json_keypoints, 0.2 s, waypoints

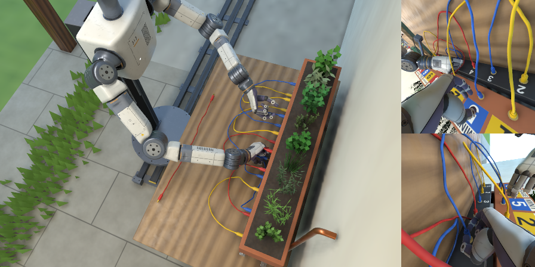R 724 -198 32, 69 -2 -72, 3 100 0, 2, tips 19 34 108, 18 57 110, 7 45 63, -10 44 55, -22 42 50. L 706 -18 169, 99 4 -16, 6 83 55, 27, tips 15 -26 124, 24 -68 125, 6 -68 125, -10 -40 66, -21 -39 59. Base. Camera 746 -736 1422, -23 37 -90, 94 32 -10
{"right": {"points": [640.9, -196.1, 118.7, 723.5, -209.4, 32.0, 724.1, -187.1, 32.1], "thumb": [19.0, 33.8, 107.9], "index": [18.3, 57.1, 109.7], "middle": [6.7, 45.0, 62.7], "ring": [-9.9, 43.7, 55.3], "little": [-22.4, 42.0, 50.4]}, "left": {"points": [587.9, -22.6, 188.6, 707.5, 1.6, 181.9, 704.9, -37.3, 156.3], "thumb": [14.7, -26.0, 124.1], "index": [23.8, -67.6, 125.2], "middle": [6.0, -67.6, 125.0], "ring": [-9.6, -40.4, 65.7], "little": [-20.9, -38.6, 59.1]}, "base": [0.0, 0.0, 0.000]}

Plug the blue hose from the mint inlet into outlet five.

{"right": {"points": [641.5, -197.2, 115.8, 726.4, -209.7, 31.3, 727.0, -189.7, 31.3], "thumb": [20.0, 55.8, 92.9], "index": [23.4, 35.1, 93.7], "middle": [6.7, 44.8, 62.1], "ring": [-10.0, 43.8, 55.3], "little": [-22.1, 41.9, 50.5]}, "left": {"points": [588.7, -22.7, 188.1, 708.3, 1.6, 181.3, 705.7, -37.4, 155.6], "thumb": [14.5, -25.6, 123.9], "index": [23.8, -67.7, 125.1], "middle": [6.1, -67.7, 124.8], "ring": [-9.6, -40.5, 65.6], "little": [-20.7, -38.7, 58.6]}}
